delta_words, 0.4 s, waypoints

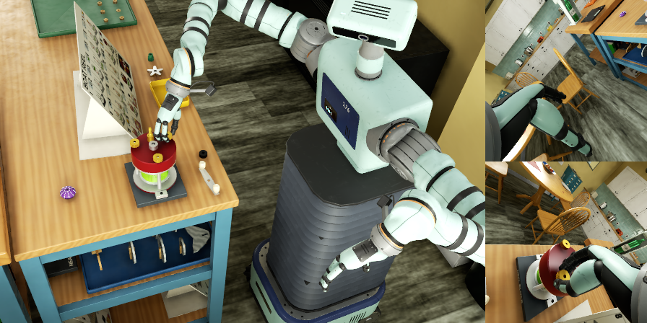R -118 1032 1056, 0 100 0, -57 0 -82, 18, tips 14 27 104, 20 56 105, 6 60 104. L 279 940 583, 0 100 0, 92 0 39, 81, tips 13 10 103, 18 -89 104, 3 -90 105. Base. Camera 1188, 6 73 68, 100 -8 0

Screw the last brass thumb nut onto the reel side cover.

R left 3 down 1 away 2 ccw 44 open 4t500499500i500502500m500502500 L away 1 B500500500
